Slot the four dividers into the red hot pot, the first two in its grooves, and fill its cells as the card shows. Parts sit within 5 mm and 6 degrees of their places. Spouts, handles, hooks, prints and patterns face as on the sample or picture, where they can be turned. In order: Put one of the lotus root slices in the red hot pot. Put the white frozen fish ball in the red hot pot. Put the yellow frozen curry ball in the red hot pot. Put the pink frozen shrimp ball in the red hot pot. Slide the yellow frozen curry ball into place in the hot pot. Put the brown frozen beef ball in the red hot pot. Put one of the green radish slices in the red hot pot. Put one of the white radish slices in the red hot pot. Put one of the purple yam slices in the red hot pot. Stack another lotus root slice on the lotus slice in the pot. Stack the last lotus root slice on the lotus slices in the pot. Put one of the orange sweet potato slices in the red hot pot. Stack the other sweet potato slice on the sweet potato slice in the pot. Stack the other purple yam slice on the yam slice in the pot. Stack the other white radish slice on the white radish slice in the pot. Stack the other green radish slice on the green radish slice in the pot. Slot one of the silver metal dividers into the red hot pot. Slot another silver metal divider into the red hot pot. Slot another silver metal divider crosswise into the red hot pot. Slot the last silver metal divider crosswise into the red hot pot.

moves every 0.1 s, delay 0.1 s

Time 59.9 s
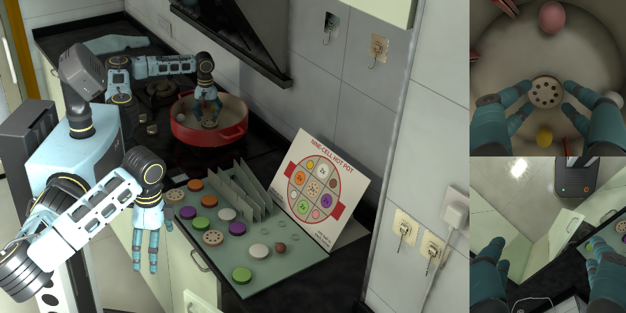C535 R456723471500600500518500598112t519434631i519566631m481566631r481434631e399699431 L476777704502600497401502516041t519529631i519471631m481472631r481528631e401719680

L512499554503502501500
L509499541
L506499528
L503499516
hold
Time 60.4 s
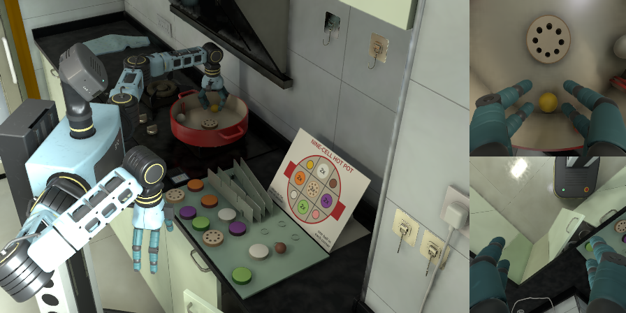C535 R456723472500600500518500598112t519434631i519566631m481566631r481434631e399699431 L481776723500600499402500518041t519529631i519471631m481472631r481528631e417719681

L499499502501500500500
hold
L499499499
hold
hold
hold
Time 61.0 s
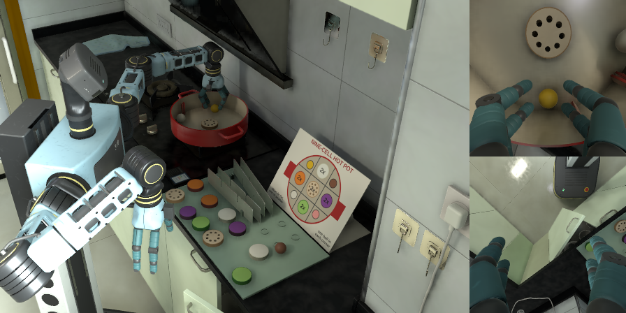C535 R456723472500600500518500598112t519434631i519566631m481566631r481434631e399699431 L481776725500600500402500518041t519529631i519471631m481472631r481528631e418719681

hold
L498499499
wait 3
L499501500
L498505500
L498512500
L498516500
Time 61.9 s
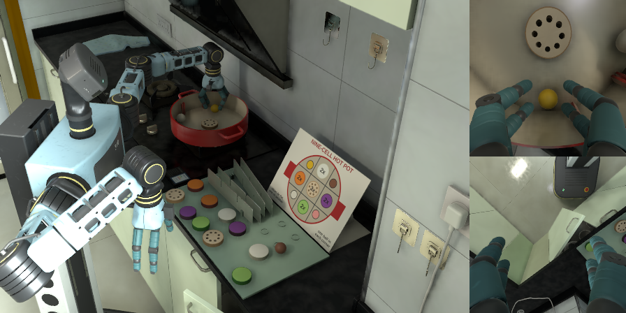C535 R456723471500600500518500598112t519434631i519566631m481566631r481434631e399699431 L481777725500600500402500518041t519529631i519471631m481472631r481528631e418719681

L499515500
L499512500
hold
hold
hold
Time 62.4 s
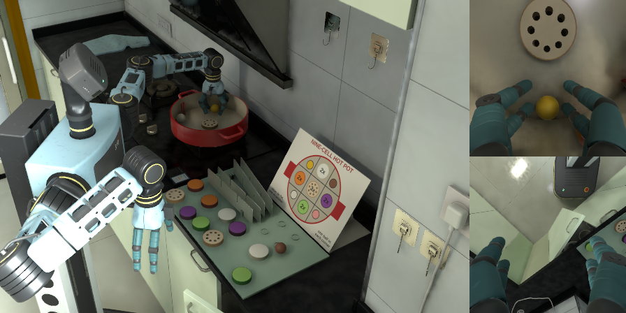C535 R456723472500600500518500598112t519434631i519566631m481566631r481434631e399699431 L481783725500600500402500518041t519529631i519471631m481472631r481528631e419719681

Lt500495500i500506500m500505500r500495500
hold
Lt500495500m500505500r500495500
Lt500497499i500504499m500504499r500496499
hold
L498496499501500500500t500499500i500501500m500502500r500498500
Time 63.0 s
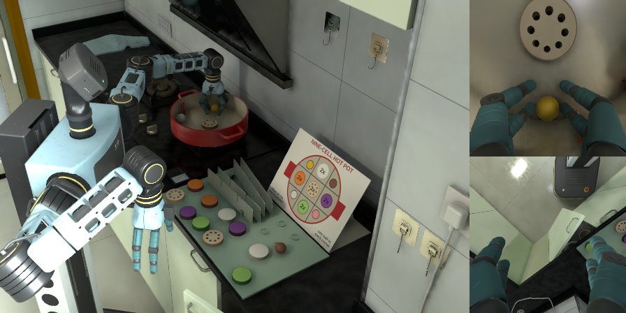C535 R456723472500600500518500598112t519434631i519566631m481566631r481434631e399699431 L481783725500600500402500518029t519523631i519478631m481476631r481524631e419719681

L499493500501499501500t500500501i500499500m500502500r500498500
L502492502502498502500m500503500r500497500
L504493505502497503500
L506496507502497503500m500504499
L506497507502497502500r500496499
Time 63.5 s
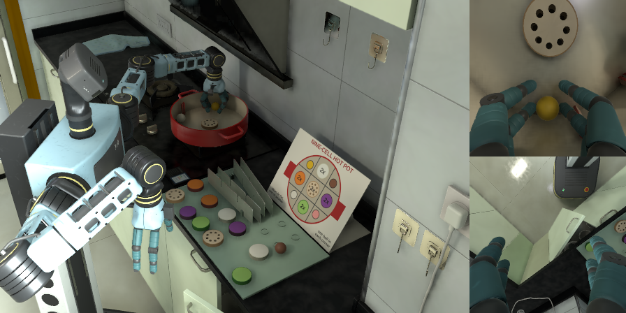C535 R456723471500600500518500598112t519434631i519566631m481566631r481434631e399699431 L482781726497600502401497516029t519522631i519477631m481476632r481524632e420719681

Lm500504499
L501499502501499501500m500504499
L499499500m500505499r500495499
hold
hold
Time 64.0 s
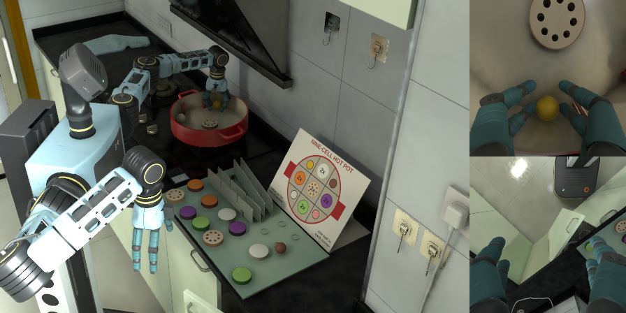C535 R456723472500600500518500598112t519434631i519566631m481566631r481434631e399699431 L483781728495600503401495514029t519522631i519477631m481476631r481524631e425719681

L499502500
L499504500m500506499r500494499
L499506500
L499505500t500506500i500495500m500501499r500499499
Lm500500499r500500499
L499501499m500499499r500501499
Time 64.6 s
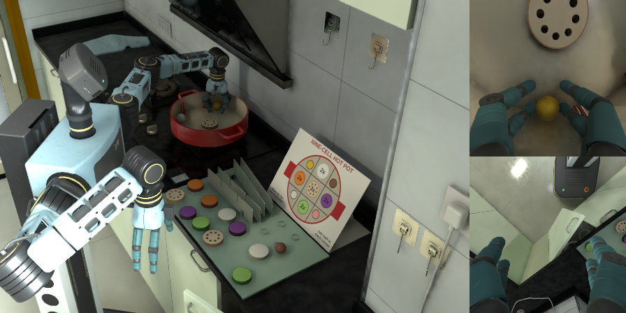C535 R456723472500600500518500598112t519434631i519566631m481566631r481434631e399699431 L483783728495600503401495514034t519525632i519475631m481476631r481524631e425719681

Lm500499499r500501499
L499499499m500499499r500501499
L499496499m500498500r500502500
L499492499
L500486499m500498501r500502501
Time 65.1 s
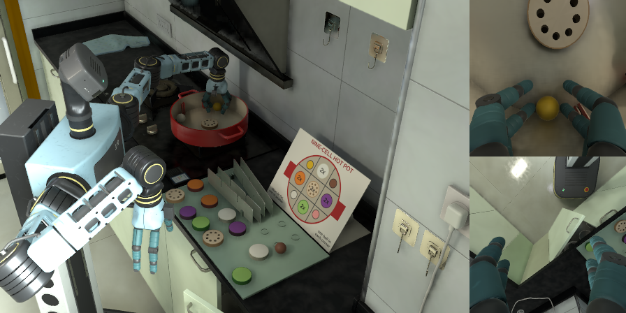C535 R456723472500600500518500598112t519434631i519566631m481566631r481434631e399699431 L483783728495600503401495514040t519528631i519472631m481474630r481526630e425719681

L500482499
L500482499
L499486499
L499491499
hold
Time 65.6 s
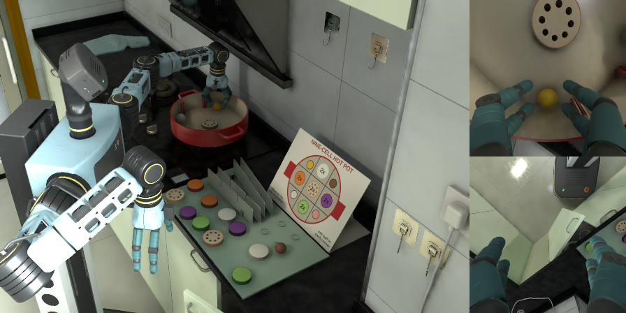C535 R456723471500600500518500598112t519434631i519566631m481566631r481434631e399699431 L484777728495600503401495514040t519528631i519472631m481472631r481528631e425719681

L499498499
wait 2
L498494499
L497487498
L493478491501501499500
L489473482501502499500t500502500i500497500m500497500r500503500
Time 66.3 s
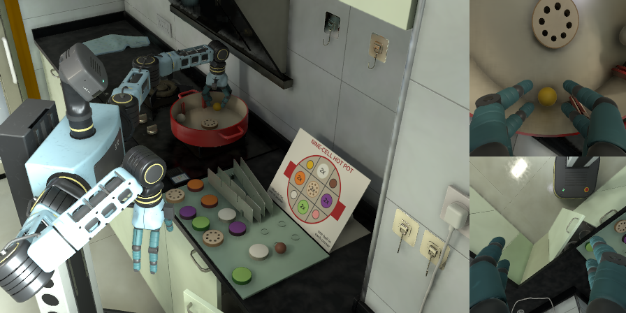C535 R456723472500600500518500598112t519434631i519566631m481566631r481434631e399699431 L483775728495600503401495514040t519528631i519472631m481472631r481528631e424719681

L490472467501504498500
L496474452501505498500m500498500r500502500e471502502
L505482441501505498500
L514490435500505499500
L519496433500505499500
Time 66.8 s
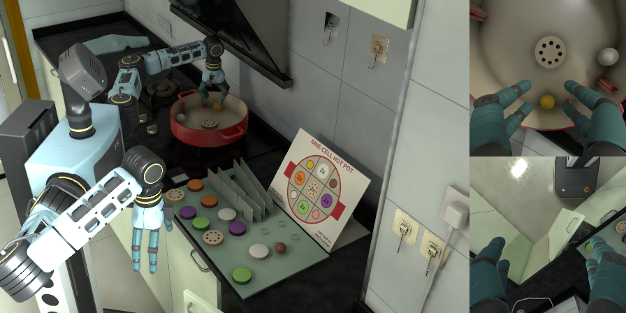C535 R455723471500600500518500598112t519434631i519566631m481566631r481434631e399699431 L482764714498600506402497519044t519530631i519470631m481470631r481530631e413718681

L521498433500506499500
L521499433500506498500
L521500433500506498500
L522500432500506498500
L522500432501507498500
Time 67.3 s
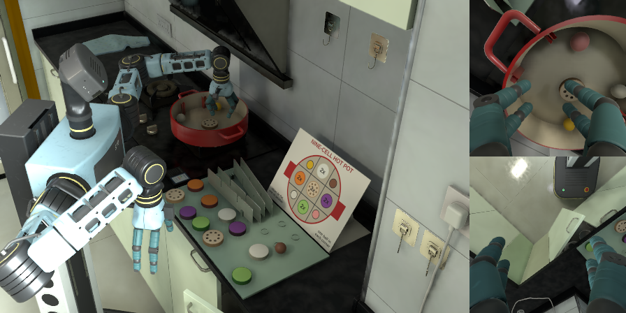C535 R456723471500600500518500598112t519434631i519566631m481566631r481434631e399699431 L491763686501600508404499527044t519530631i519470631m481470631r481530631e414718681

L522501432501507498500
L522503432501507498500
L522505433501507498500
L522506433501507498500
L521508433501507498500
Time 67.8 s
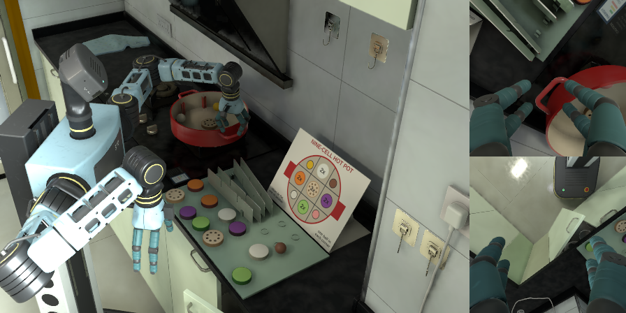C535 R456723471500600500518500598112t519434631i519566631m481566631r481434631e399699431 L500764661504599510406500535044t519530631i519470631m481470631r481530631e428718680

L521510433501508498500
Re500500500 L521511434501508498500e549501479
L521512435501508498500
L521512435502507498500
L521513435502507498500
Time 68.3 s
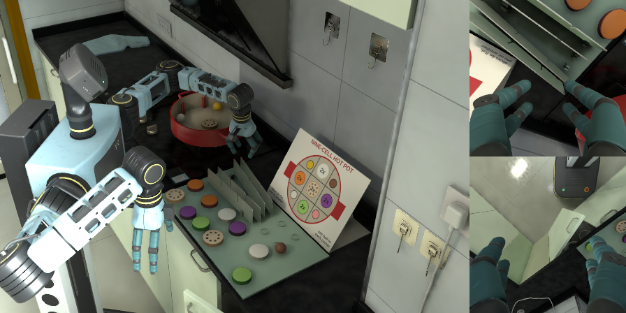C535 R456723471500600500518500598112t519434631i519566631m481566631r481434631e399699431 L510768633507599512411501545044t519530631i519470631m481470631r481530631e448719673

L521513435502507498500
L521513435501507498500
L521513435501506498500
L521513435501506498500e538503449
L521514435502506498500
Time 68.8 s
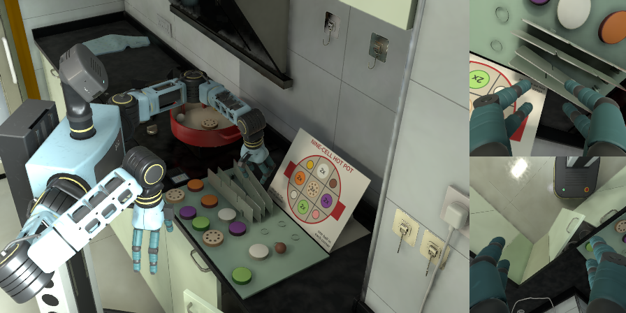C535 R456723471500600500518500598112t519434631i519566631m481566631r481434631e399699431 L519774606510598515416500554044t519530631i519470631m481470631r481530631e469721656

L521513436502507498500
L521513436502506498500
L521513436501506498500
L521514436501505498500
L520516437501505498500
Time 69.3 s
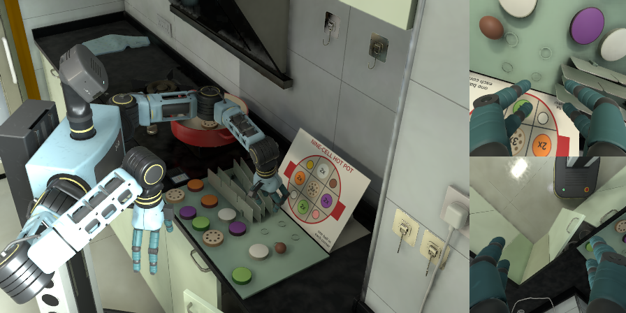C535 R456723471500600500518500598112t519434631i519566631m481566631r481434631e399700431 L529779578513598517421500561044t519530631i519470631m481470631r481530631e482723631

L518519444501505498500
L515522453501504498500
L510522469501503498500
L506519483501503498500
L503512495500502498500
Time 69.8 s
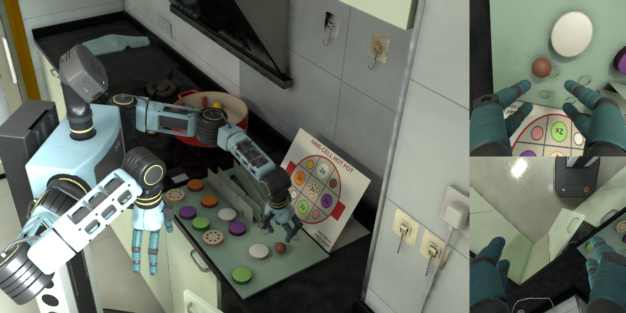C535 R456723471500600500518500598112t519434631i519566631m481566631r481434631e399700431 L537788552515597519425499566044t519530631i519469631m481470631r481530631e483727603

L501506500
hold
hold
hold
hold
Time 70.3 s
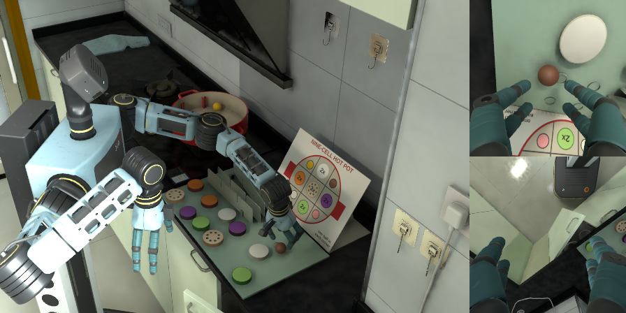C535 R456723471500600500518500598112t519434631i519566631m481566631r481434631e399700431 L538792551517597519426500567044t519530631i519469631m481470631r481530631e482729601

hold
L499499503
hold
L500500503
hold
L499500502
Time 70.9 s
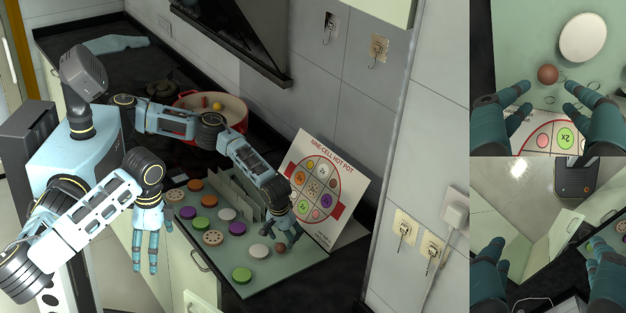C535 R456723471500600500518500598112t519434631i519566631m481566631r481434631e399700431 L539792551517597519426500567044t519530631i519469631m481470631r481530631e483729601

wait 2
L499502501
L499506501e499499497
L499512501
L498516501
L498515501
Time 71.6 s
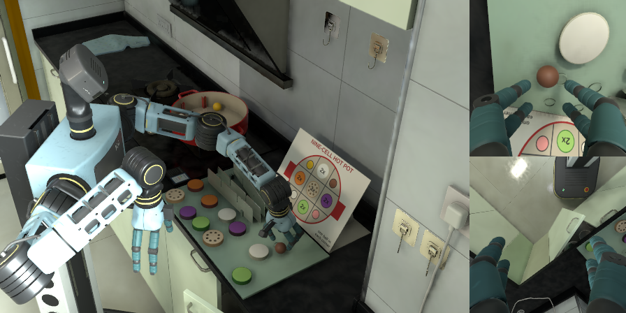C535 R456723471500600500518500598112t519434631i519566631m481566631r481434631e399699431 L539793551517597519426500567044t519530631i519469631m481470631r481530631e482729601

L498512501
hold
hold
L499500501
Lt500494500i500505500m500505500r500495500
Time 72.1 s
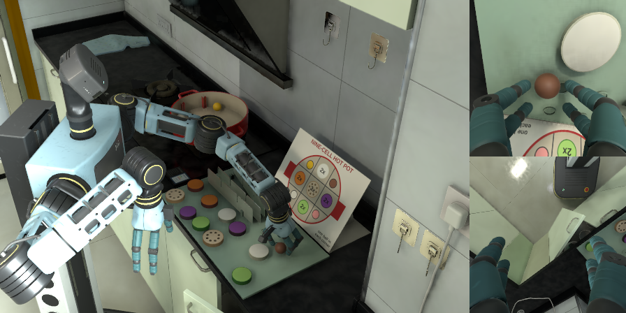C535 R456723471500600500518500598112t519434631i519566631m481566631r481434631e399699431 L538798551517597519426500567044t519530631i519469631m481470631r481530631e482731600

hold
Lt500494500i500505500m500505500r500495500
Li500505500m500505500r500495500
Lt500497499m500504499r500496499
Lt500497499
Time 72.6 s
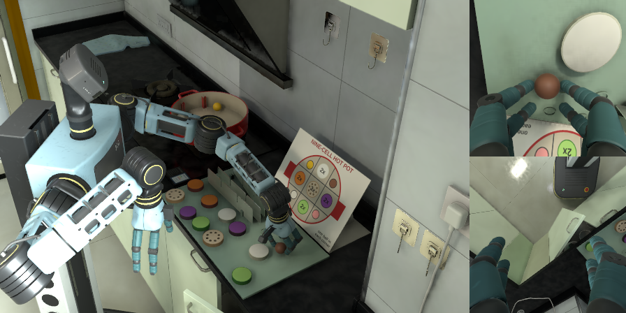C535 R456723471500600500518500598112t519434631i519566631m481566631r481434631e399699431 L538798551517597519426500567033t519524632i519475631m481476631r481524631e482731600

L499498502t500496499i500504499m500503499r500497499
L499493502
L499487501
L499481502499499500500
L498477504498496500500
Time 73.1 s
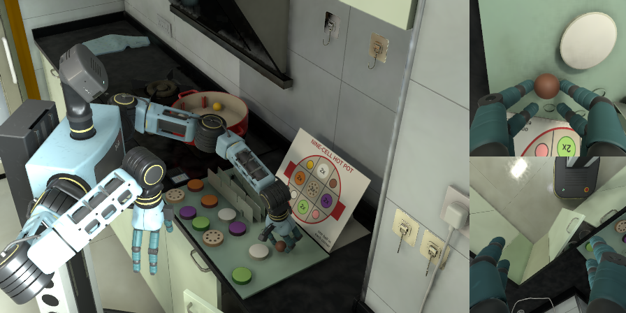C535 R456723471500600500518500598112t519434631i519566631m481566631r481434631e399699431 L538796551517597519426500567032t519523631i519475631m481479630r481521630e482731601

L495474516497492500500
L491473528496488499500
L487474545496486499500
L483477557496484499500e498490565
L481480565495482499500e492491570
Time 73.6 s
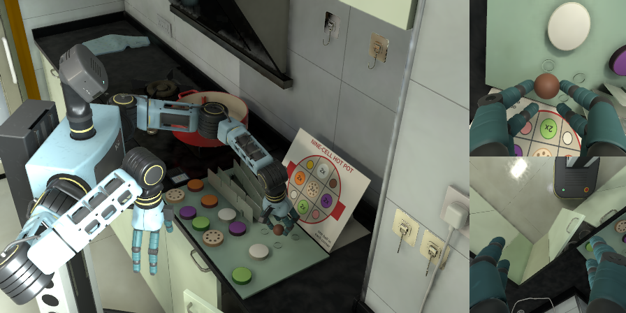C535 R456723471500600501518499598112t519434631i519566631m481566631r481434631e399699431 L535785561516597516418504556032t519523631i519474631m481479630r481521630e484727613

L480482567495480499500e485492570
L479484567495478500500
L479485566495478500500
L480485564494477500500
L481486562494477500500
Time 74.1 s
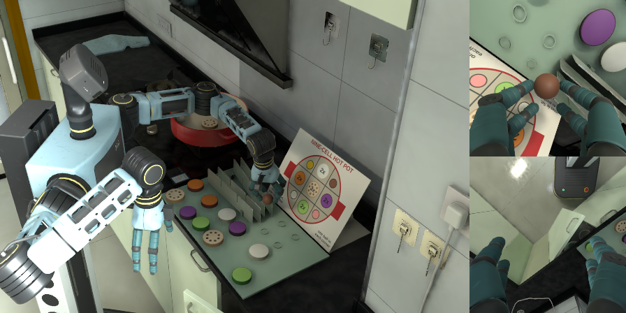C535 R456723471500600500518500598112t519434631i519566631m481566631r481434631e399700431 L528779586514598513406509533032t519523631i519474631m481479630r481521630e477724642

L481486561495477500500
L482486560495477501500
L482486559495477501500
L483487558495476501500
L483487557495476501500
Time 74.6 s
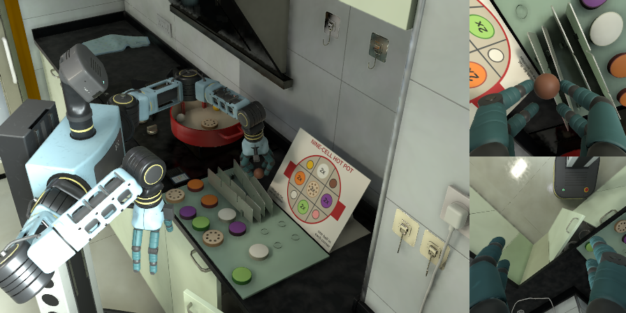C535 R456723471500600500518500598112t519434631i519566631m481566631r481434631e399700431 L520773611511599509401511499032t519523631i519474631m481479630r481521630e462722663

L483487556496476501500
L483486556496477501500
L482487556496477501500
L482487556496477501500
L482489557496477501500
